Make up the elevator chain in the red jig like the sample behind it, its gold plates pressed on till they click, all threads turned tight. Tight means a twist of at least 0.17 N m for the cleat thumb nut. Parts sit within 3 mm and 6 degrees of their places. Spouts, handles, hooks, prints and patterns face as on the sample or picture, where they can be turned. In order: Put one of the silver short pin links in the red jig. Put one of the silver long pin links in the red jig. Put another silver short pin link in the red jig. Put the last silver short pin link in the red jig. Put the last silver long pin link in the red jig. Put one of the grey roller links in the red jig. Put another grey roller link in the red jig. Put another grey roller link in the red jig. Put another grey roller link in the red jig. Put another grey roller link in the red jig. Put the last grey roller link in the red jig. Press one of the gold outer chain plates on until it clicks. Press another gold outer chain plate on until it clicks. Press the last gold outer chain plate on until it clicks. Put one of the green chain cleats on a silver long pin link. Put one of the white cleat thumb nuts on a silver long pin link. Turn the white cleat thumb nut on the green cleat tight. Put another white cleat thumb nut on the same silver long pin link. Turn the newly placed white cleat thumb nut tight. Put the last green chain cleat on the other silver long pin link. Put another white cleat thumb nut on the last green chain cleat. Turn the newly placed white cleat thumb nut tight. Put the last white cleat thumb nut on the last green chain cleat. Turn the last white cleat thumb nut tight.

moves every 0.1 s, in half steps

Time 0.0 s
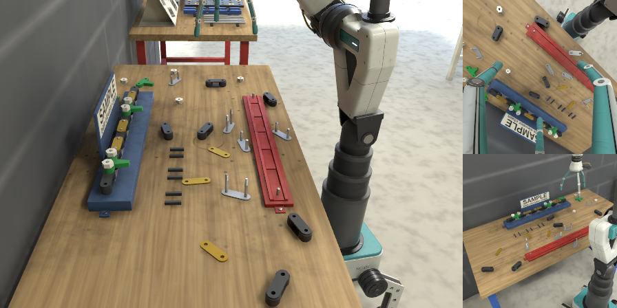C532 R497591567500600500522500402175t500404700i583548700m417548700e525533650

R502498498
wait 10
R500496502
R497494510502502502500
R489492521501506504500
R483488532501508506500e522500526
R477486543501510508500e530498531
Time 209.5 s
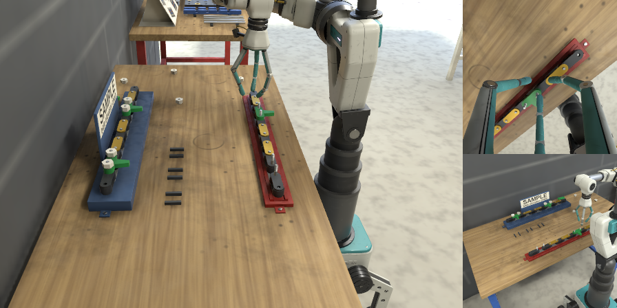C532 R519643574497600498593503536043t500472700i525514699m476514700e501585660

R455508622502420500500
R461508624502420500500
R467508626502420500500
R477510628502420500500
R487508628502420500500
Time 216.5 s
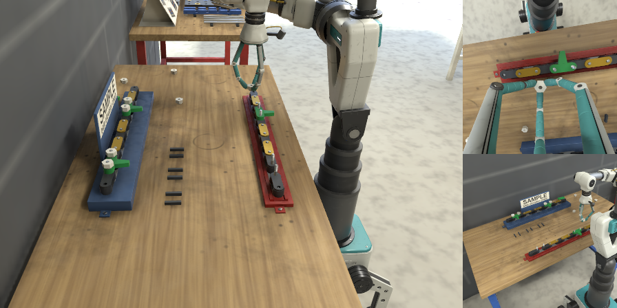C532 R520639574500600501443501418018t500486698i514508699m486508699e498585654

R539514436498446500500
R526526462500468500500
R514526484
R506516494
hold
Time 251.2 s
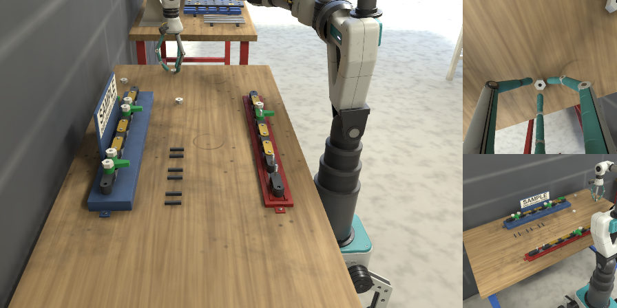C532 R448661664500600500434500575038t500475700i522512700m478513699e532590693

R502514496
R502508498
hold
hold
R502496498
hold
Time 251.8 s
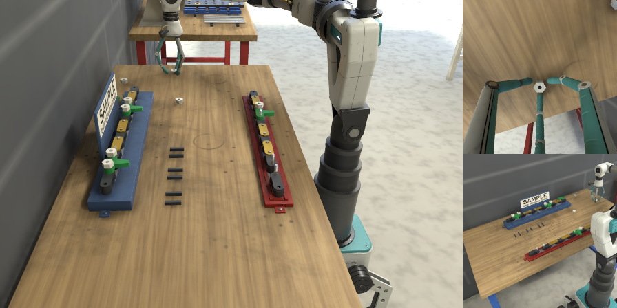C532 R448663664500600500434500575038t500475700i522512700m478513699e532591693

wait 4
R504496496
hold
hold
hold
Rt500504500i497499500m502498500
Rt500506500i495498500m504497500
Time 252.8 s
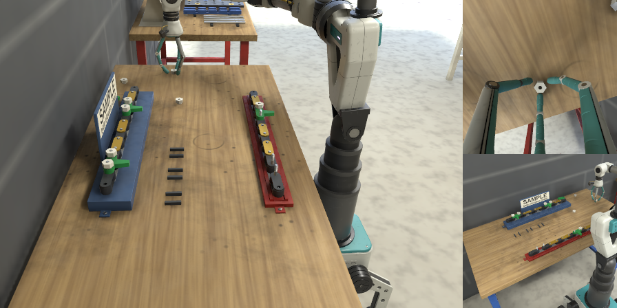C532 R448663664500600500434500575036t500476700i522512700m479513699e532591693

Rt500506500i495497500m504497500
Rt500506500i495497500m504497500
Rt500506500i495497500m504498500
Rt500506500i495497500m504498500
Rt500502500i499499500m501500500
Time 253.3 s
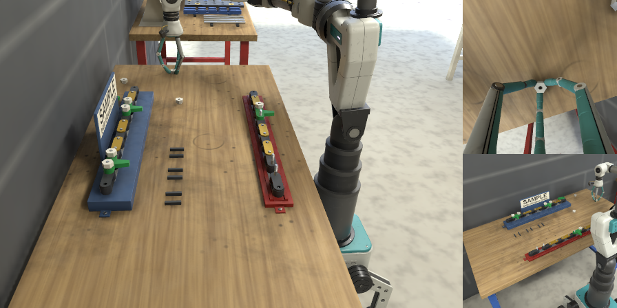C532 R448663664500600500434500575021t500485700i515509700m484509700e532591693

Rt500507497i490494496m509494497
Rt500514494i482489492m518489493
Rt500518492i476486489m523486489
R502494498t500517493m523487490
R502486496
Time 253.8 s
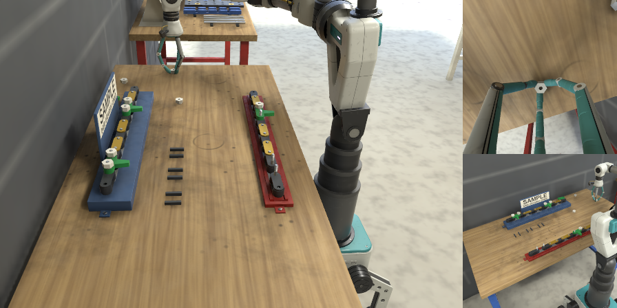C532 R448663664500600500434500575018t500487698i514508699m485509699e532591693

R506474492500498500500
R518464474500492500500t500516495
R536456452500482500500
R553458425500468500500
R569462405500456500500
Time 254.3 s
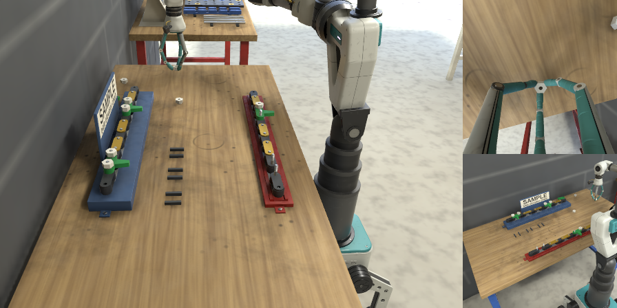C532 R451657659500600500429500571018t500487699i514508699m485509699e534589694

R577468391500444500500
R583470385500436498500e500490500
R583474383500432498500e494490496
R583476383500432498500e488488492
R583476381498432498500
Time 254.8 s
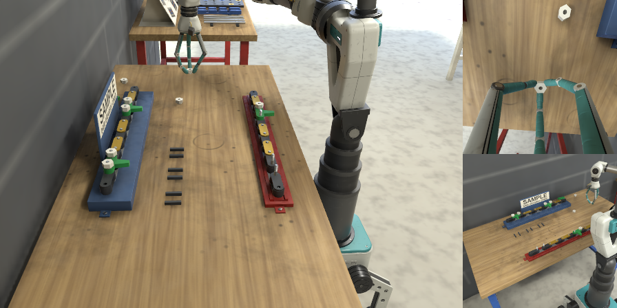C532 R467651637500600501406500535018t500487699i514508699m485509699e533587694

R585476383498432498500
R585476383498432498500
R585476383500432498500
R585478383500432500500
R583478383500432500500e446488455
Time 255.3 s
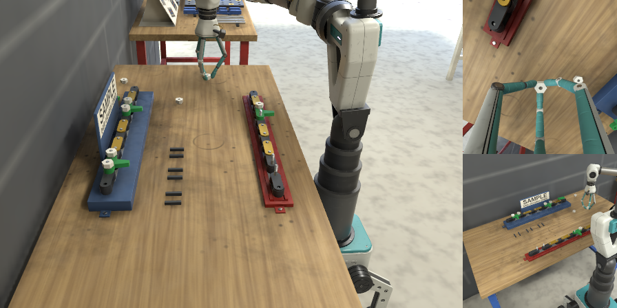C532 R486646610500600501402500481018t500487699i514508699m485509699e525585688

R583476383500432500500e441484449
R583476383500430498500e435480437
R585476383500430498500e431482425
R585478383500432498500e429484415
R585478383498432498500e431480401
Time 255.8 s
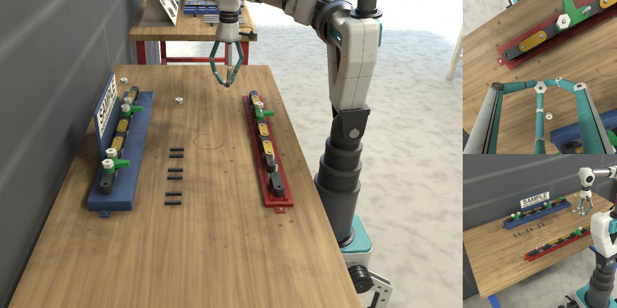C532 R501642588500600501420500440018t500487699i514508699m485509699e510581672

R583478383498432498500
R585478383498432498500
R583480385500434500500
R581488389500442500500
R573496397500452500500e461484376
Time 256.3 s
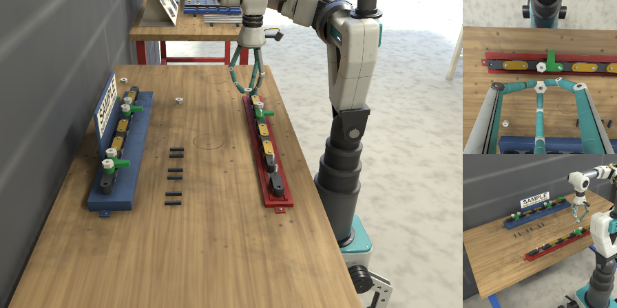C532 R518638564500600501458501409018t500487699i514508699m485509699e496576645

R557512421498466498500
R539524448498478498500
R522528474498488500500
R510522488
hold
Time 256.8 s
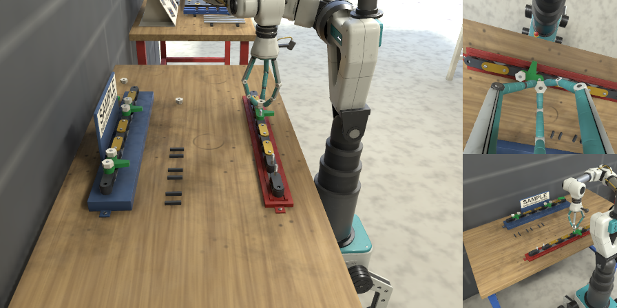C532 R527642551500600500478500402018t500487699i514508699m485509699e492577631

hold
hold
R502500498
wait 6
R502500500
hold
hold
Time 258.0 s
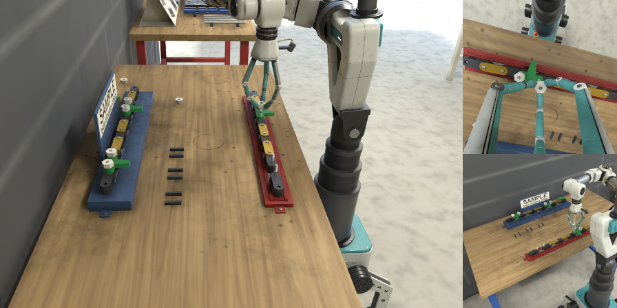C532 R528643551500600500478500402018t500487699i514508699m485509699e492577631

Rt500515495i476487490m523486490
hold
hold
R502500500
R504502504498500500500
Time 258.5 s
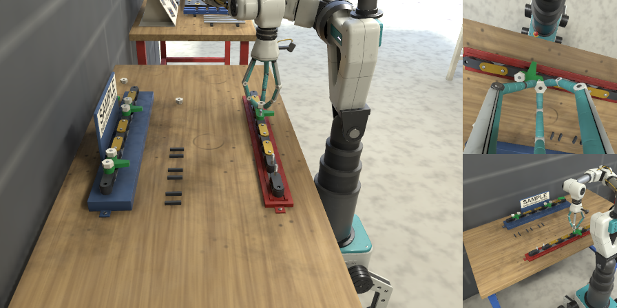C532 R528643551500600500478500402018t500486699i513508699m485508699e492577631

R504502506496500500500
R504504504
hold
hold
R502502498
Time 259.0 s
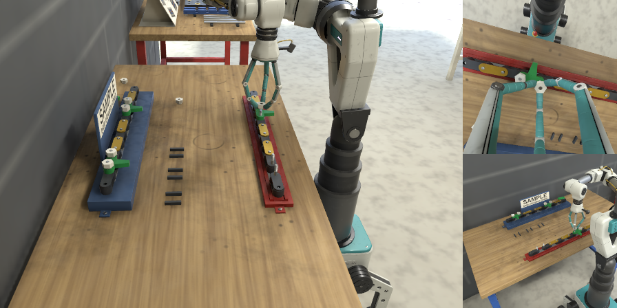C532 R528644552500600498478498402018t500486699i513508699m485508699e492578633

R502506500i477487490m524488490
R502510500
R502514498
R502514498
R504514498
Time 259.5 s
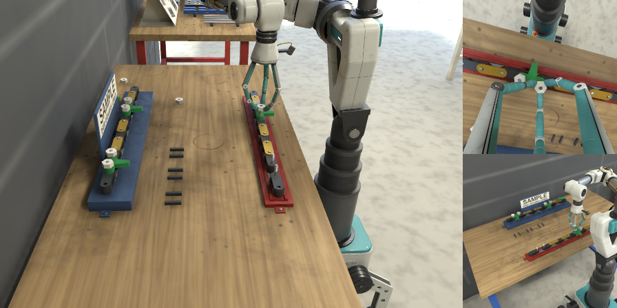C532 R528646552500600498478498402018t500487699i514508699m485509699e492580633

R504512498
R504512498
R502512498
R502510498
R502506498
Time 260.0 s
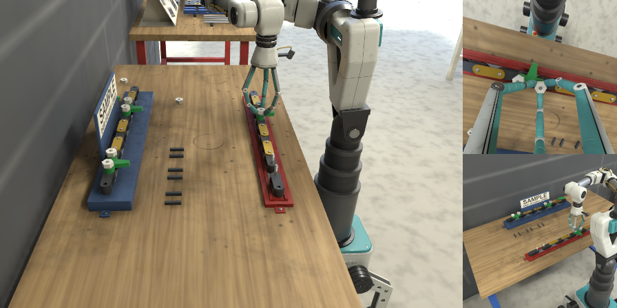C532 R528649552500600498478498403018t500487699i514508699m485509699e491582633

hold
hold
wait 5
R504502498500544500500
R504502498500590500500e502486506
R504502498500626500500
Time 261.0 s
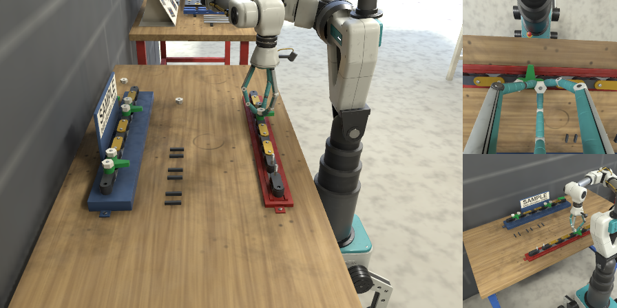C532 R528649552499600498459498409018t500487699i514508699m485509699e491581633

R504502498500638500500
R502502498500642500500t500514496m523486490e504476502
R502502500500642500500
R502502500500642500500
R502502500500642500500e504476504
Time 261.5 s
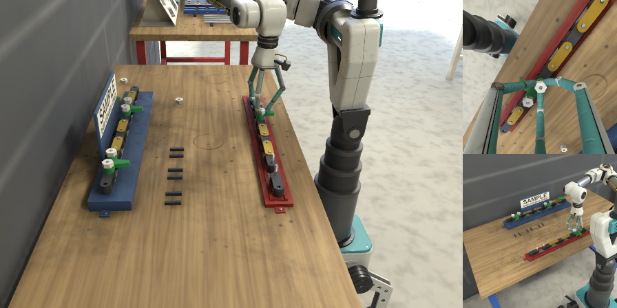C532 R528649551498600499400498495018t500486699i515507699m487509699e492575632

R502502500500642500500i474490489m521485490
R502502500500642500500
R502502500502642500500e506470500
R502502502502644500500
R502502502502644500500i474491490m520485491
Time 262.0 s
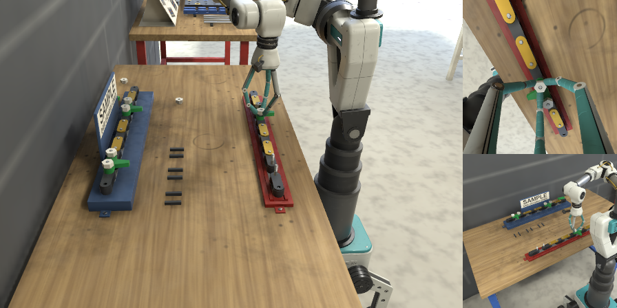C532 R528649551499600501444498583018t500485699i515506699m487508698e493569631

R504502502500642500500
R502502502500642500500e508474508
R504502502500642500500
R504502502502642498500
R504502502502642498500e512466506
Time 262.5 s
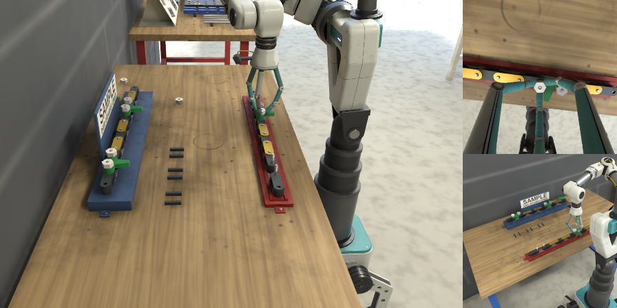C532 R528649551500600501541499591018t500485699i514506699m486507698e495563632

R504502502502642498500
R504502502502644500500
R506502502502644500500
R506502502502642500500
R506502502500642500500e516466506
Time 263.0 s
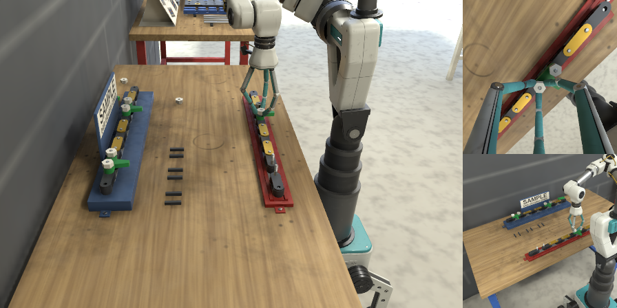C532 R527649552501600500599499513018t500485699i512508699m484506699e498556632

R506502500500642498500t500517495i478490491m523489491
R504502500500642498500e520460506
R504502500500634498500
R504502500502598500500
hold
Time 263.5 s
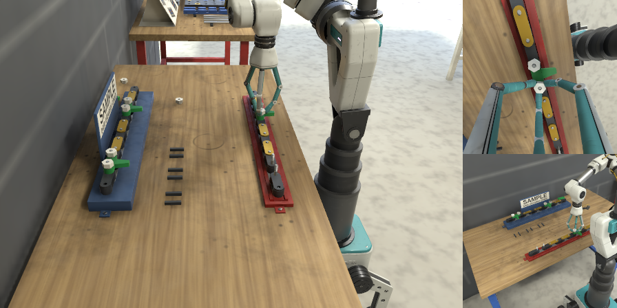C532 R528650552501600499572498431018t500485699i512508699m484506699e502548632

Ri479488491m525489490
R504502498500506498500
hold
hold
R502498498500500500500i480487491m525489490
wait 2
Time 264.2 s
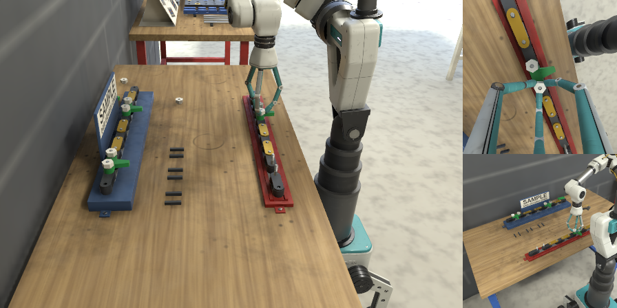C532 R527649552501600499569498427018t500485699i513508699m484507699e502547632

hold
R504500498500496500500t500510497i487492495m515494495
R504502498500488500500t500502499i498499499m503499499
R506502498500474500500t500499500i501500500m499500500
R504502498500456500500t500499500i501501500m499501500
R504502498500426500500t500498500i502501500m499502500
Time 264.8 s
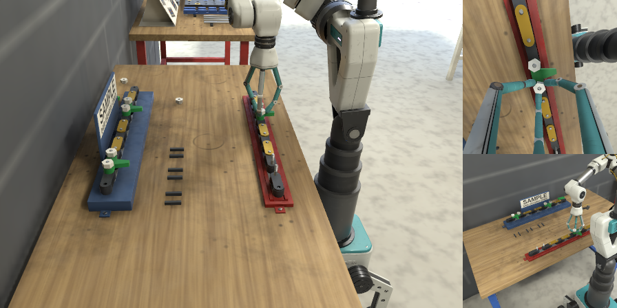C532 R528650552502600499577498437022t500483700i514509699m482507699e501548632

R502500498500396500500t500498500i503501500m499502500
R502500498500378500500t500494500i505502500m497504500
R502498498500370500500t500494500m497505500e484540504
R502498498500368500500m499503500
R502498498500366500500t500499500m501500500
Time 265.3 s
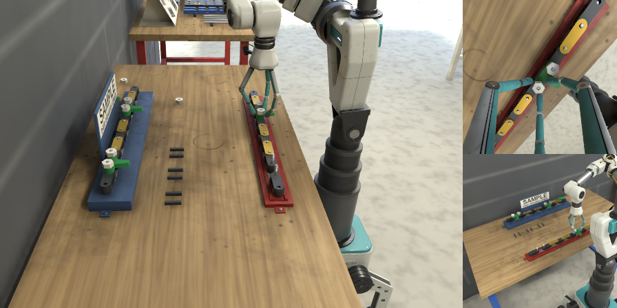C532 R528650552502600500599498515035t500476700i519511699m478512699e498556632

R502498496500366502500t500501500m502499500
R502500498500366502500e488532500
R504498498500366502500t500501500
R504498498500366500500
R504500498500366500500
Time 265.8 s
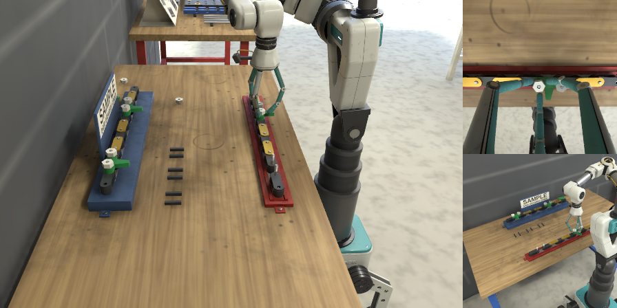C532 R528650552501600502535498594033t500477700i519511699m480511699e495563632

R502500498500366500500e492532500
R502498498500366502500
R502498498500366502500
R504498498500366500500e494528508
R502500498500366500500
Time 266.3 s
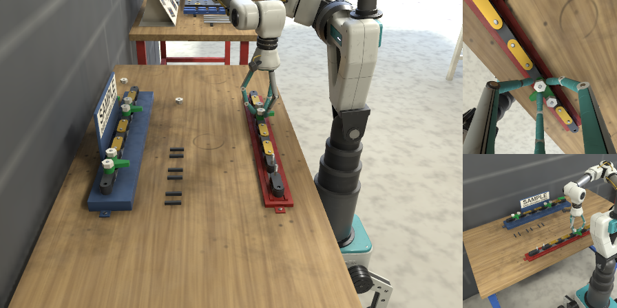C532 R528650552499600501443498582033t500477700i519511699m480511699e493569631

R502498498500366500500
R502498500500366500500
R502498500500366500500e498524510
R502498498500366500500
R502498498500366502500
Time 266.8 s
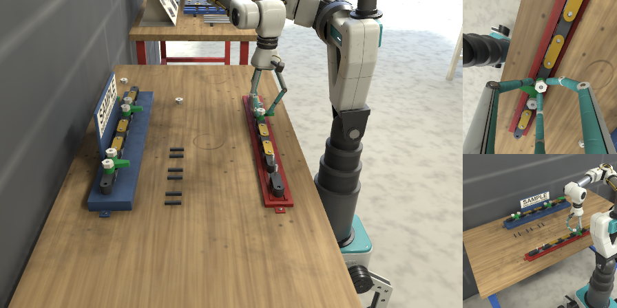C532 R528650552499600499400499499033t500477700i519511699m480511699e492575632

R502498498500366502500
R502500500500366500500
R502500500500366500500e500524512
R502500498500366500500
R502498498500374502500
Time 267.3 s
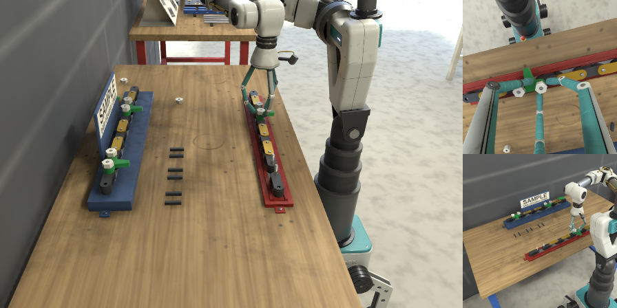C532 R528650552500600498444498417033t500477700i519511699m480511699e492580633

R502498498500410500500
R502498498
R502498498502482500500
hold
hold
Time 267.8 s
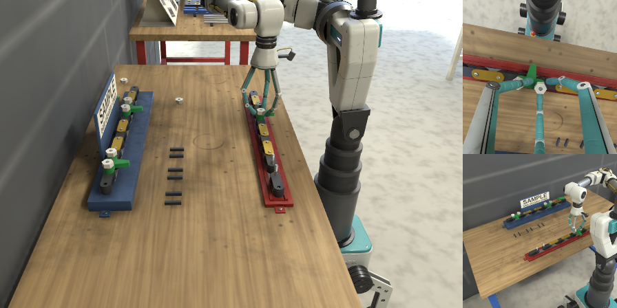C532 R528650552500600498472498404033t500477700i519511699m480511699e491582633

hold
Rt500506500i496498500m504498500
hold
Rt500506500i496498500m504498500
Rt500506500i496498500m501500500
Rt500506500i496498500m500501500
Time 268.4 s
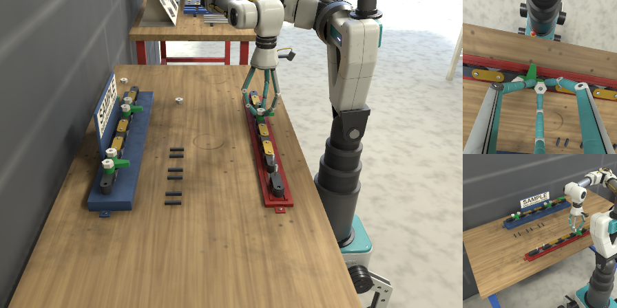C532 R528650552500600498472498404023t500484700i516509699m483510700e491582633

Rt500502500i501500500
Rt500506497i492495497m510494497
Rt500511495i485491494m517490494
R502500498500524500500t500513495i484490494m517490494
R502498498500566500500i484491494
R502498498500606502500m516490494e504478504
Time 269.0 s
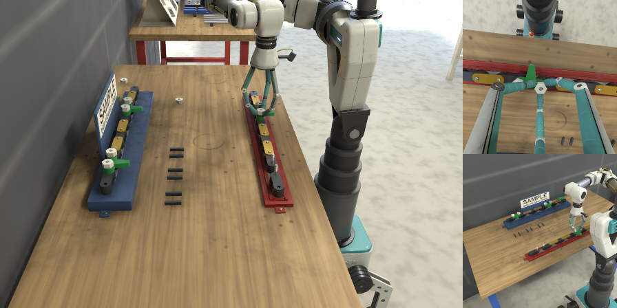C532 R528650552500600498460498409019t500487699i515508699m485510699e491582633

R502498498500628502500i483492494m516489494
R502498498500636500500i481492493
R502498498500640500500t500515495i479491492m517487493e504474502
R502498500500640500500t500516494i477490490m519485491
R502498500500640500500t500517494i476489490m520485491
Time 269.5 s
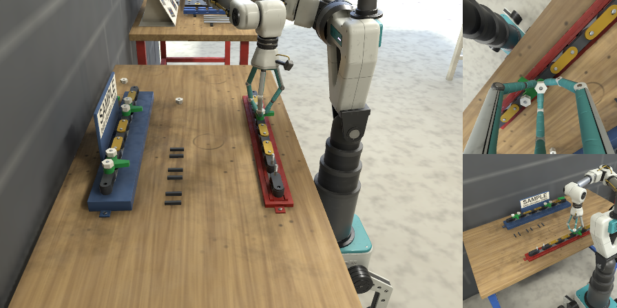C532 R528650551498600499402498481018t500487699i515507699m486510699e492576632

R502498500500640500500i475490490m519485491
R502498502500640500500e506476502
R502498502502640500500
R502498502502640500500e506470504
R502498502502640500500
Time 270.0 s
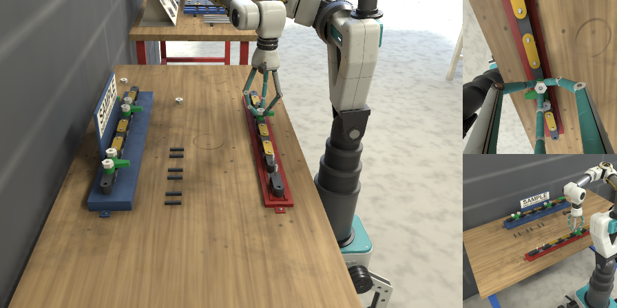C532 R528650551499600501431498573018t500486699i515507699m486509699e493571631

R502498504500640500500
R504498504500638500500i475492491e508474508
R504498504500638500500
R504498504502640500500e510468506
R504498504502640498500
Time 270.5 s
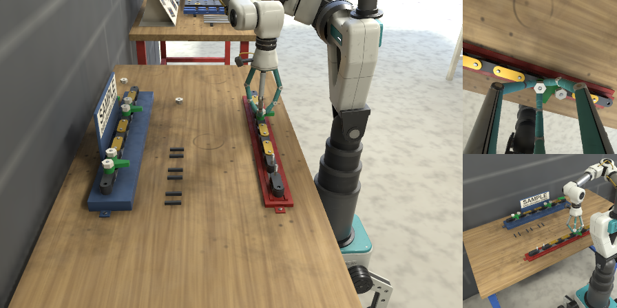C532 R527650551500600501515499599018t500485699i514507699m485507699e494565632

R504498502502640498500
R506498502500640498500e514468506
R506498502500640500500i479491491m522489491
R506498502500638500500
R506498500502638498500
